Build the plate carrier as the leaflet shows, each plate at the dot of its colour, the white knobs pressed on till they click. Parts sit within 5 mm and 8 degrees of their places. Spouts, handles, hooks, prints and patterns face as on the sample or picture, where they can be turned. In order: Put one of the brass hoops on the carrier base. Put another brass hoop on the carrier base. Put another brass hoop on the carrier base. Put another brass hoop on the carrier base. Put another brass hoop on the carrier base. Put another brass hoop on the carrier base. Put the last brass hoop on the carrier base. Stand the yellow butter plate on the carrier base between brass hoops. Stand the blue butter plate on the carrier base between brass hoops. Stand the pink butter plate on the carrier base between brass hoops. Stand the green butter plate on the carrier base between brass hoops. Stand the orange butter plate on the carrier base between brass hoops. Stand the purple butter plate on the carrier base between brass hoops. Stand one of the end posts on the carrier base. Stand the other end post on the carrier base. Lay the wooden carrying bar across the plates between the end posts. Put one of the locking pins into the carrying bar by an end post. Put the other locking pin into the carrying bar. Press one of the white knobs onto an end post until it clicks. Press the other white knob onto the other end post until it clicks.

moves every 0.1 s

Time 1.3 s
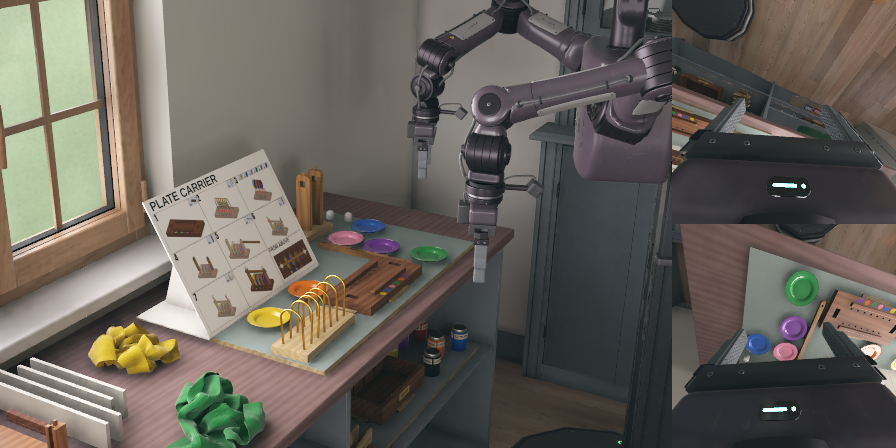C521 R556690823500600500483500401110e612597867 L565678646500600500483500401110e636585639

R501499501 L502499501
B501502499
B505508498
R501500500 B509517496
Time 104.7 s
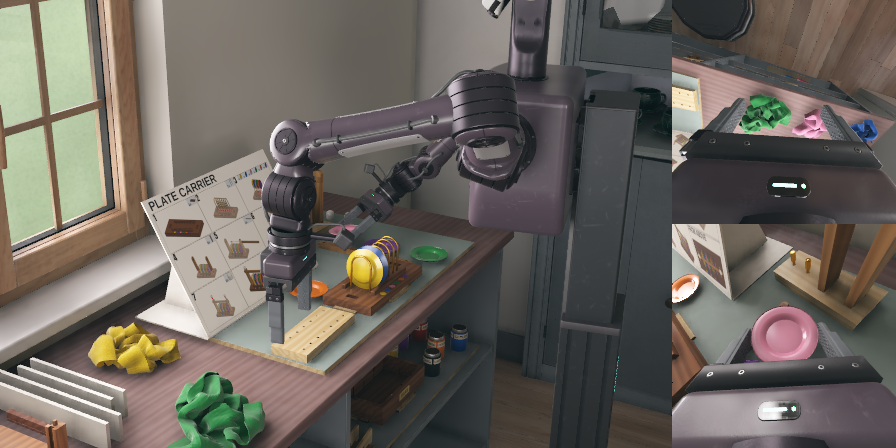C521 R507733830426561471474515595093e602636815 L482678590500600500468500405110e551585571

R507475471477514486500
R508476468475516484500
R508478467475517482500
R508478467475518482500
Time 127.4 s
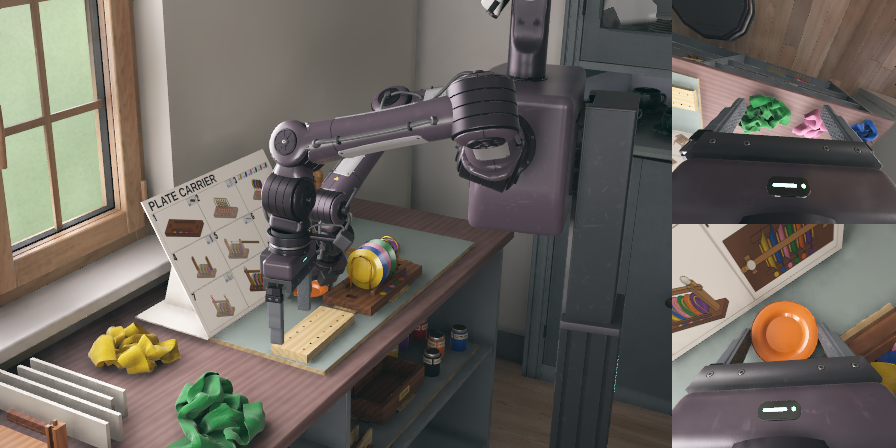C521 R484742757471582549586500550094e535637771 L482678589500600500468500405110e551585571

R501493501
R502486501500500501500
R503477501498501501500
R505469502495502502500
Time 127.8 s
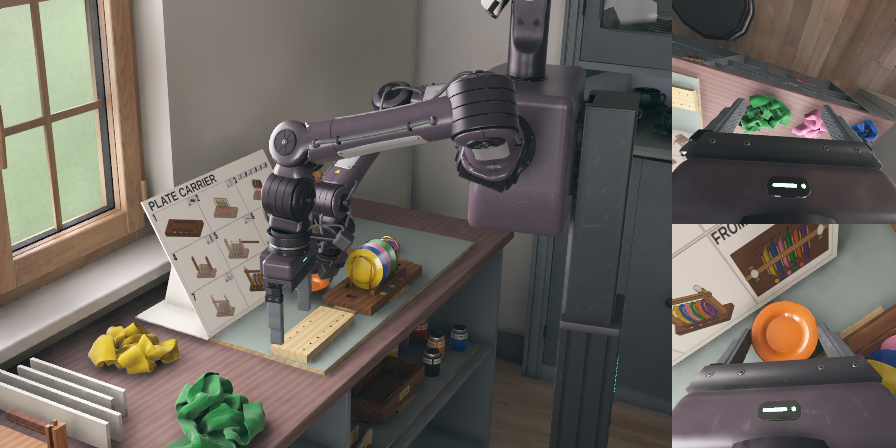C521 R484736757471583548587502550094e535634774 L482678589500600500468500405110e551585571

R508461504491504504500
R513458505486506505500e522473539
R517459507480508506500e535474550
R521461507475511507500e550482555
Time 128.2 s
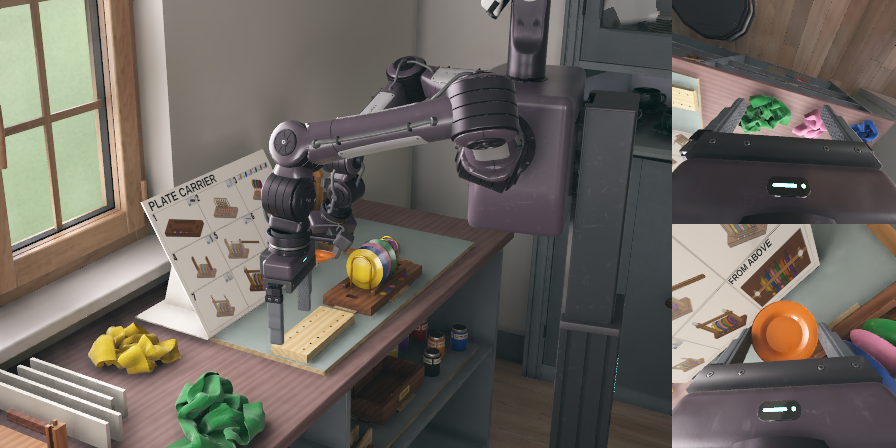C521 R489719759467589533590518540094e546623792 L482678589500600500468500405110e551585571

R524466508471513507500e563489555
R526471509469514505500
R526477508467514503500
R526482508467514501500
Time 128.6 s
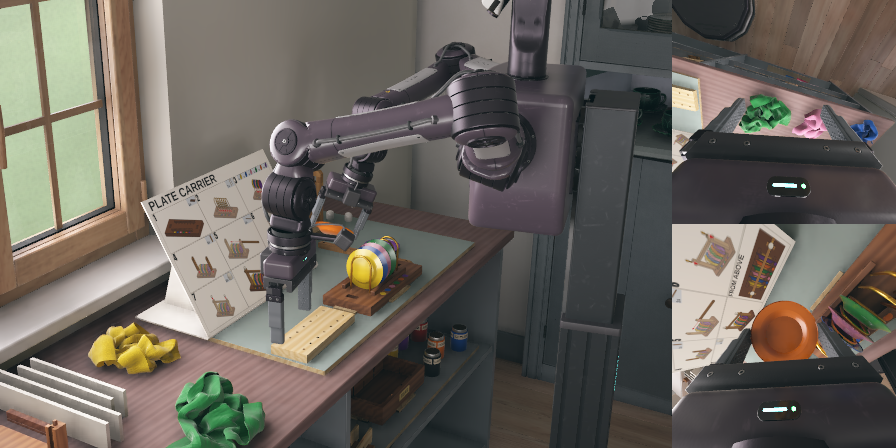C521 R500706762463593498593537507094e577620813 L482678589500600500468500405110e551585571

R526487508467513499500
R526490508466513496500
R527491509467513494500
R527492509467512492500
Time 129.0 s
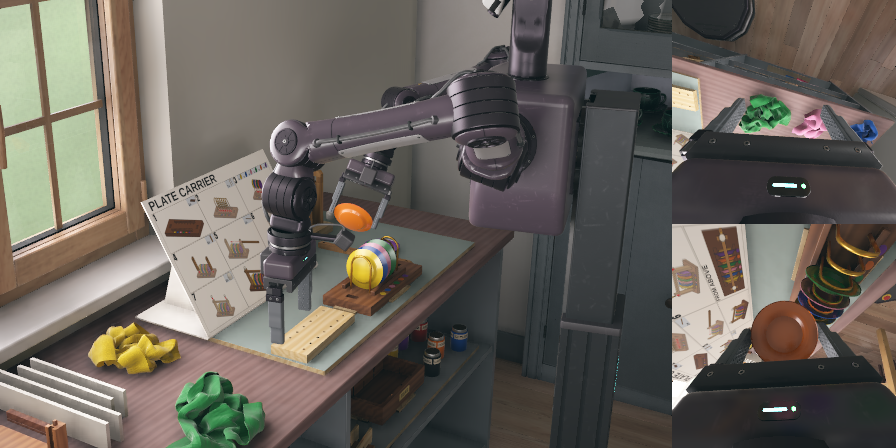C521 R511701765463584460592527471094e605623817 L482678589500600500468500405110e551585571

R527493509467511489500
R527494510468509487500
R526498509470507487500
R524503508473506487500
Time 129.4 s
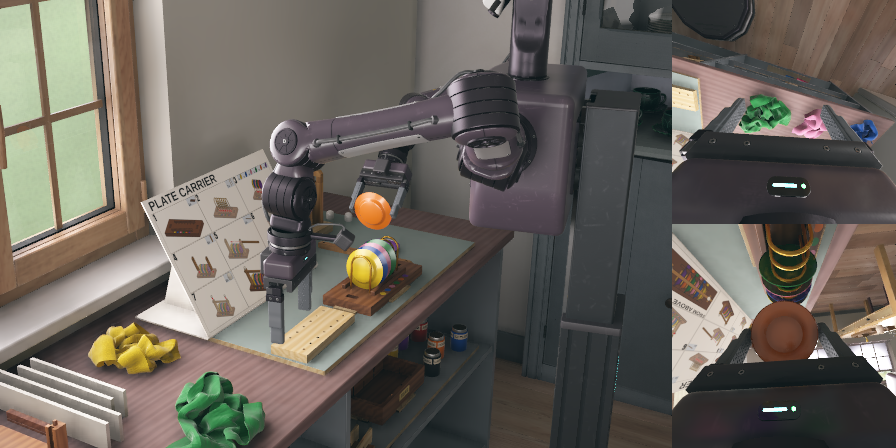C521 R523699769468563429588491453094e617624815 L482678589500600500468500405110e551585571

R519507506479504489500
R514510504486502492500
R507510501493501496500
R503509499498500499500
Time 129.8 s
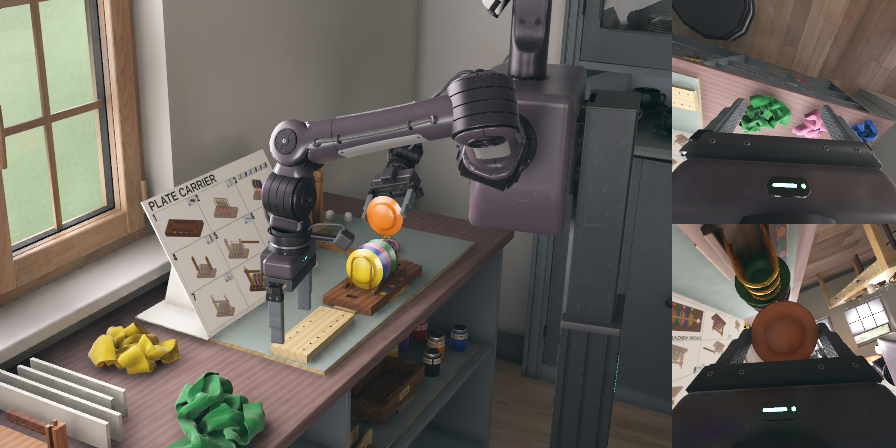C521 R528703772471549417583470453094e615625816 L482678590500600500468500405110e551585571

hold
R501500499500500500500
hold
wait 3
R500500500
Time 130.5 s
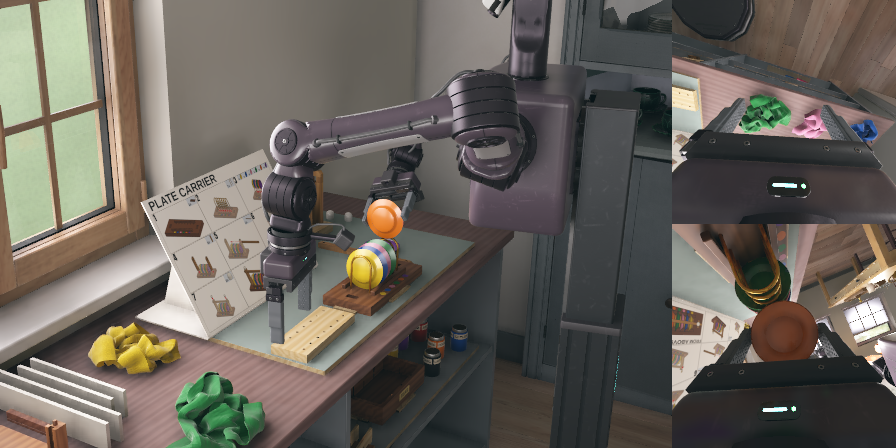C521 R528704771471548417583469453094e615626816 L482678589500600500468500405110e551585571

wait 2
R501499499
hold
R501499500
hold
R501501500
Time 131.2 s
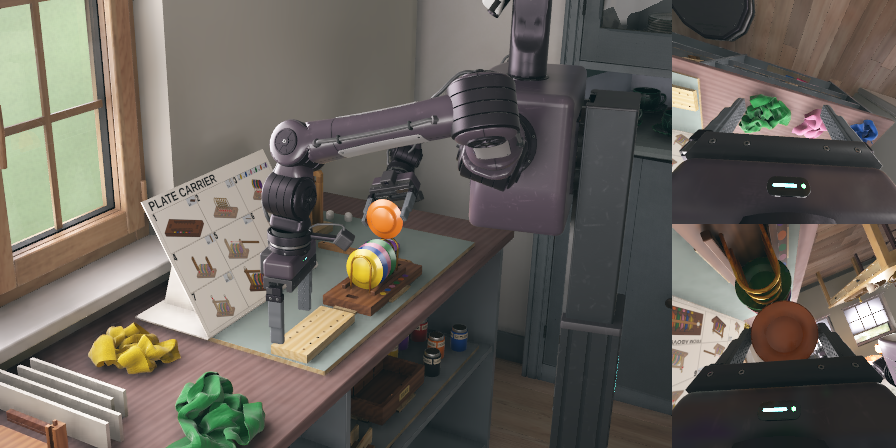C521 R528704771471548417583469453094e615626816 L482678589500600500468500405110e551585571

R501505500
R501509501
R502513501
R502516500
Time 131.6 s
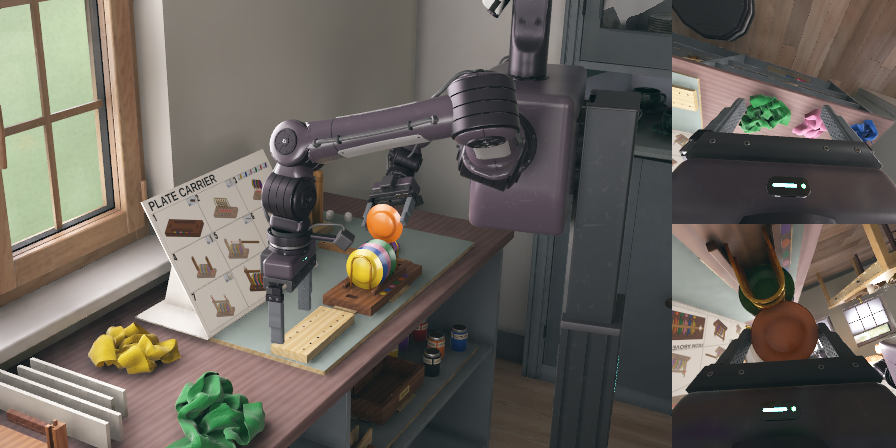C521 R528708772472548417583469454094e613627816 L482678589500600500468500405110e551585571

R501521500
R500525499
R500527498e483507501
R500526498
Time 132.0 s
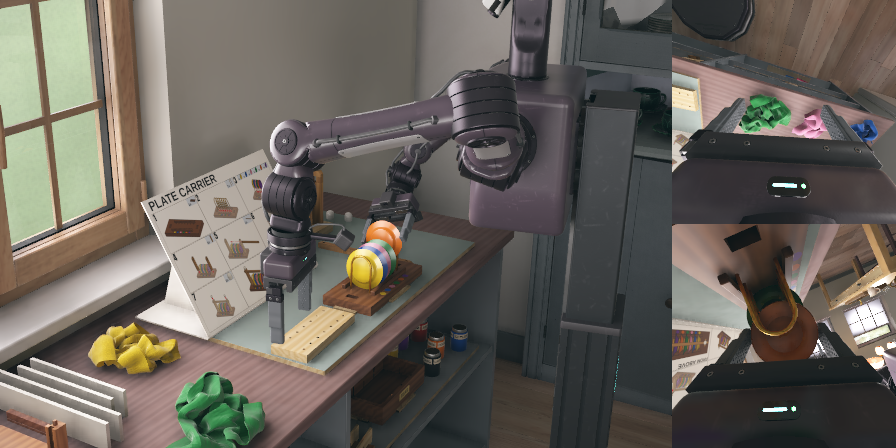C521 R528719771472548417583469454094e607630816 L482678589500600500468500405110e551585571

R499520499499500501500
R500515498498500501500
R501510498498500501500
R501508499
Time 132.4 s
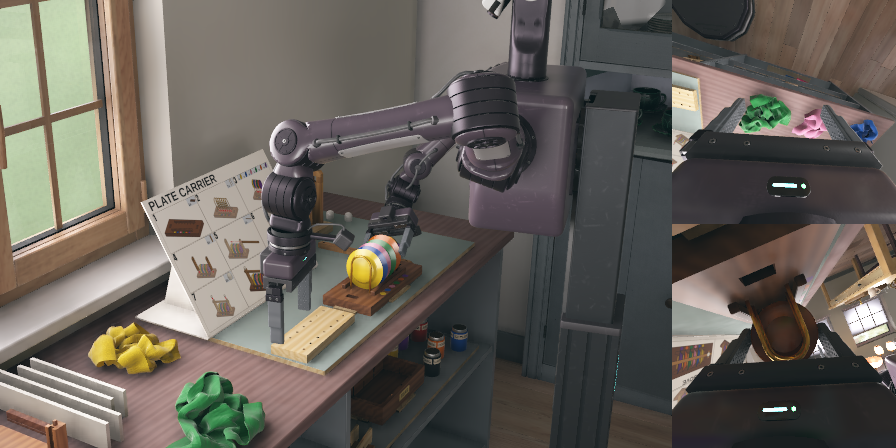C521 R528726770471546416584469455094e602633816 L482678589500600500468500405110e551585571

hold
hold
hold
hold
R501500500500500500500
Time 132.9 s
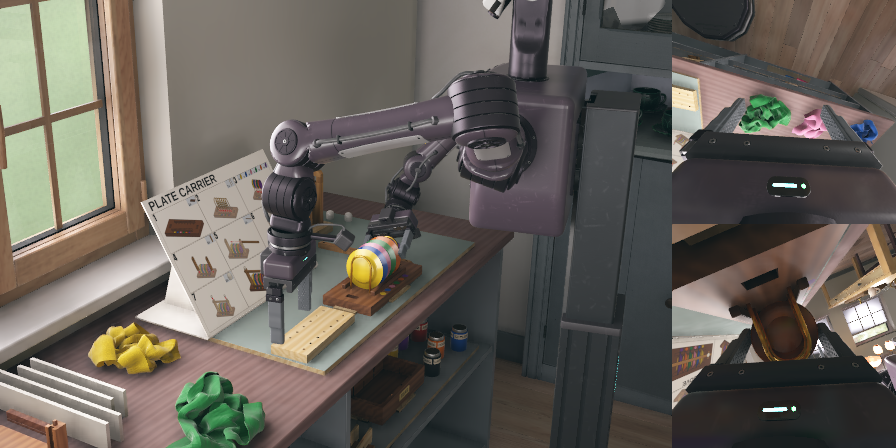C521 R527727770471545416584470455094e602634816 L482678589500600500468500405110e551586571

hold
hold
hold
R501499500
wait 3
R501500500500500500516
R501501500
hold
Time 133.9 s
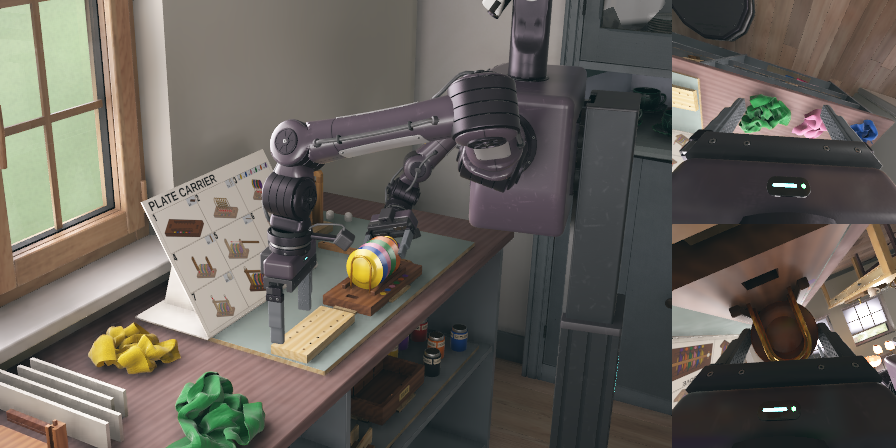C521 R527727770471545416584469455099e602634816 L482678589500600500468500405110e551585571

R502502500
hold
hold
R501498501
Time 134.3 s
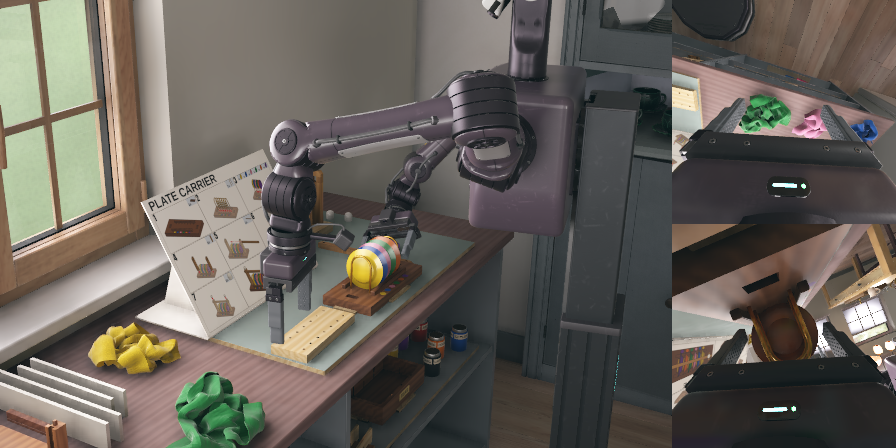C521 R528728770471545416584469455110e602634816 L482678589500600500468500405110e551586571

R502495505
R504491510501500500500
R505486516502499501500
R504484523503497502500
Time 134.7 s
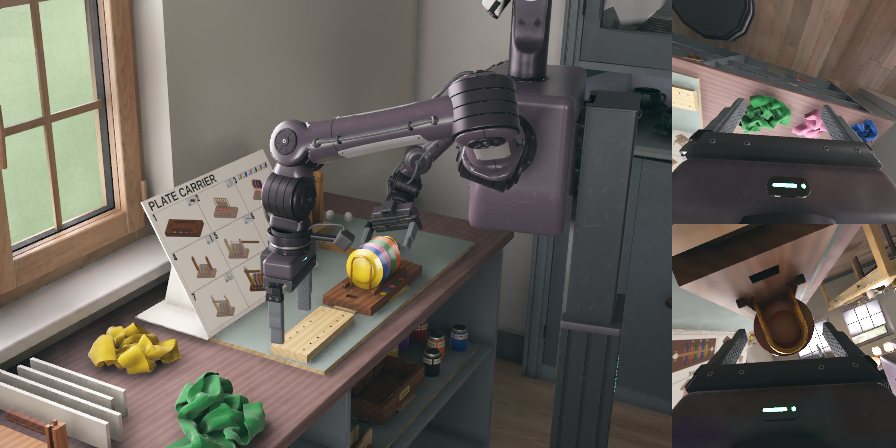C521 R529723776472547416585471455110e604632816 L482678589500600500468500405110e551585571

R503486531506495503500
R502492536508493505500
R501502540510491506500
R501510543511490506500
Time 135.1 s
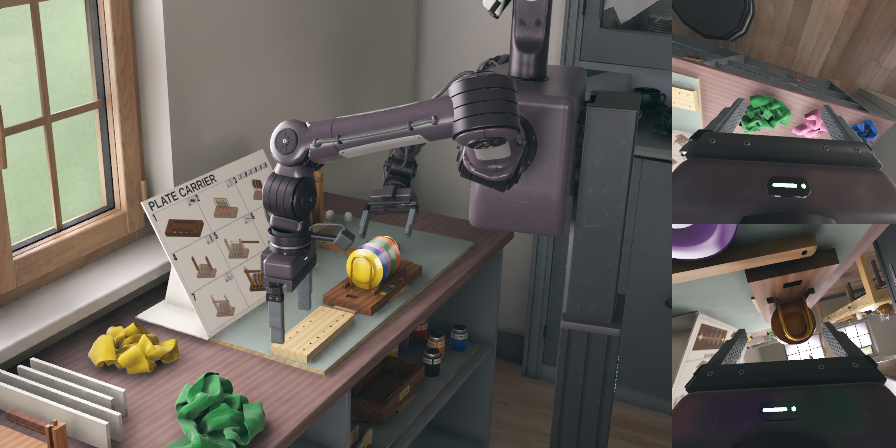C521 R530722793477556420591483462110e601629817 L482678589500600500468500405110e551586571

R501516544511489506500
R501520543511489506500
R501521541510489505500
R501520537509490504500
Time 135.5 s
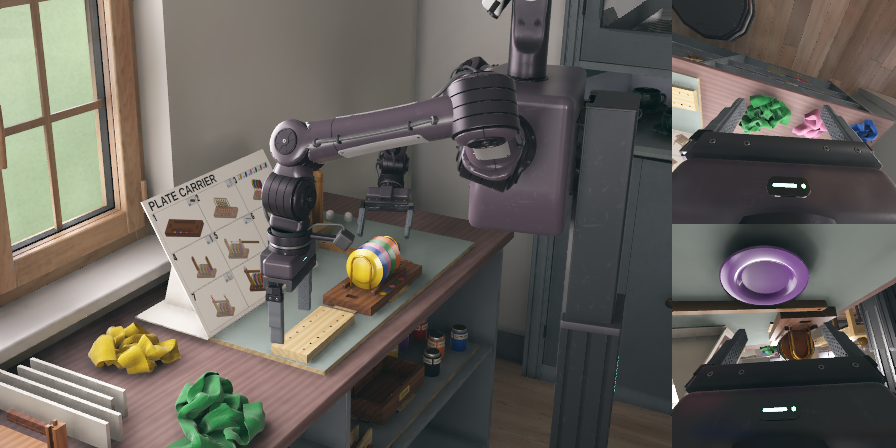C521 R530730812485566426597496476110e586630815 L482678590500600500468500405110e551586571

R500517529508492504500
R501513520505495503500
R502507510503498501500
hold
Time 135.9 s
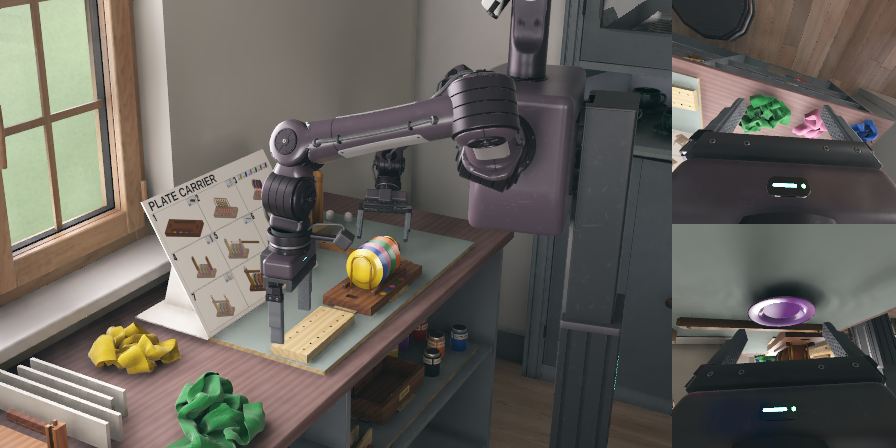C521 R530735820488571430598500483110e578634812 L482678590500600500468500405110e551585571

hold
R501499499500500500500
R500499499
hold
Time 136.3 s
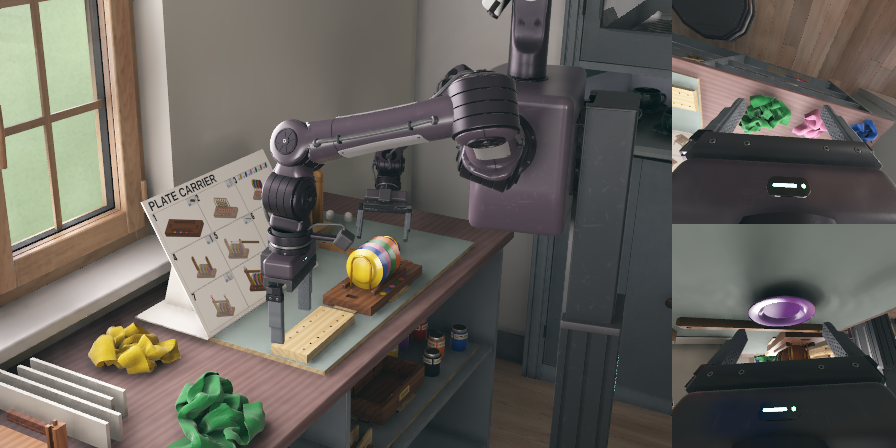C521 R530735820488571430599500483110e578634812 L482678589500600500468500405110e551585571

hold
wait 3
R501502500
R501505501
R501508501
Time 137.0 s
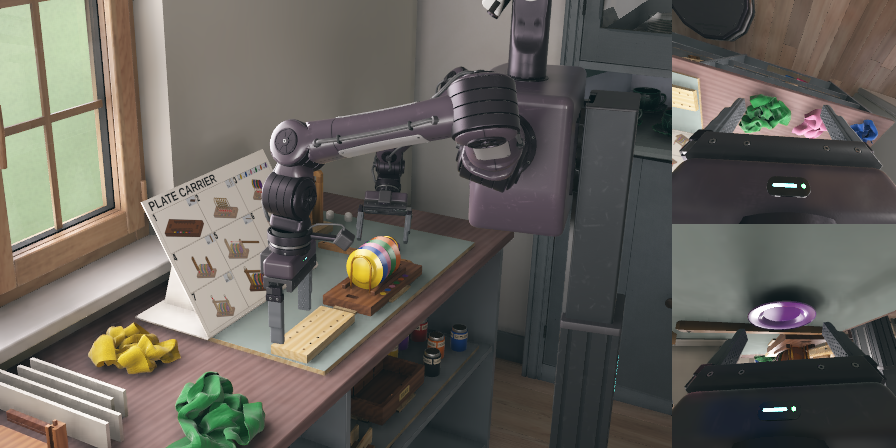C521 R530737820488571430599500483110e577635811 L482678589500600500468500405110e551585571

R501511501
R502512500
R501510500
R501505500
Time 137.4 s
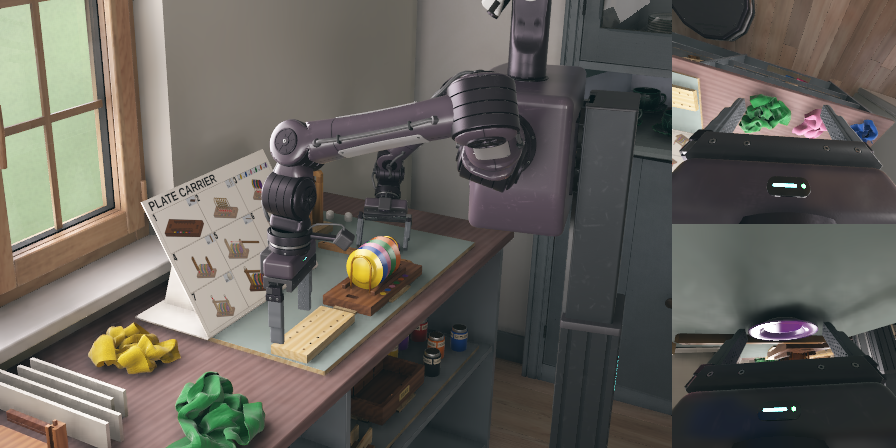C521 R530742820488570430599500483110e575640810 L482678589500600500468500405110e551585571

hold
hold
R501499499500500500479
hold
hold
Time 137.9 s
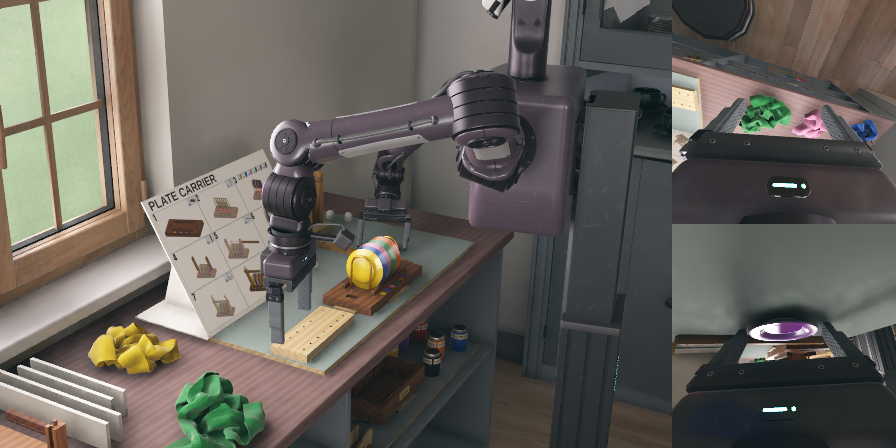C521 R530742820488570430598500483100e575641809 L482678589500600500468500405110e551585571

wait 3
R501499499500500500492
hold
hold
R501494500500499501500
R501489499500498502500
